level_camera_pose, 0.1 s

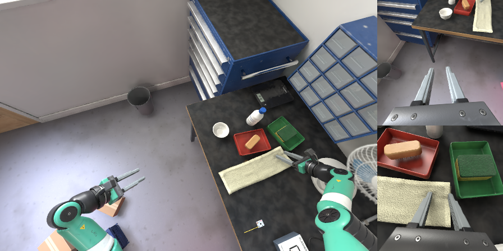R 496 742 120, -22 84 50, 92 1 40, 41. L -206 614 17, 51 74 43, 64 0 -77, 30. Base. Head 0 69. Camera 1512, 0 93 36, 100 0 0
R624685280478584550592501540041 L449653254551574543564500423030 B500500500 E500500

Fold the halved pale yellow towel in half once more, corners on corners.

R624686280478584550592500539041 L448653254
